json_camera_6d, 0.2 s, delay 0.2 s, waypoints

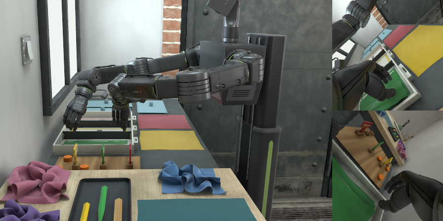R -340 61 1340, -34 92 20, 4 23 -97, 26, tips 13 19 105, 17 59 106, 3 58 105, -10 59 102, -24 61 91. L -158 62 1356, -3 96 26, 11 27 -96, 20, tips 12 -23 105, 18 -55 105, 3 -56 105, -10 -56 102, -24 -58 92. Base. Camera 501, 3 -97 -25
{"right": {"position": [-0.340, 0.061, 1.340], "rotation": [0.940, 0.320, 0.115, 0.040, 0.231, -0.972], "gripper": 0.026, "thumb": [0.013, 0.019, 0.105], "index": [0.017, 0.059, 0.106], "middle": [0.003, 0.058, 0.105], "ring": [-0.010, 0.059, 0.102], "little": [-0.024, 0.061, 0.091]}, "left": {"position": [-0.158, 0.062, 1.356], "rotation": [0.993, 0.004, 0.115, 0.110, 0.266, -0.958], "gripper": 0.020, "thumb": [0.012, -0.023, 0.105], "index": [0.018, -0.055, 0.105], "middle": [0.003, -0.056, 0.105], "ring": [-0.010, -0.056, 0.102], "little": [-0.024, -0.058, 0.092]}, "base": [0.000, 0.000, 0.000]}

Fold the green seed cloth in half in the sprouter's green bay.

{"right": {"position": [-0.341, 0.061, 1.340], "rotation": [0.941, 0.319, 0.115, 0.040, 0.231, -0.972], "gripper": 0.028, "thumb": [0.013, 0.018, 0.105], "index": [0.017, 0.061, 0.106], "middle": [0.003, 0.061, 0.105], "ring": [-0.010, 0.061, 0.102], "little": [-0.023, 0.063, 0.091]}, "left": {"position": [-0.158, 0.062, 1.356], "rotation": [0.994, -0.009, 0.109, 0.107, 0.268, -0.957], "gripper": 0.020, "thumb": [0.012, -0.023, 0.105], "index": [0.018, -0.056, 0.105], "middle": [0.003, -0.056, 0.105], "ring": [-0.010, -0.055, 0.102], "little": [-0.023, -0.058, 0.092]}, "base": [0.000, 0.000, 0.000]}
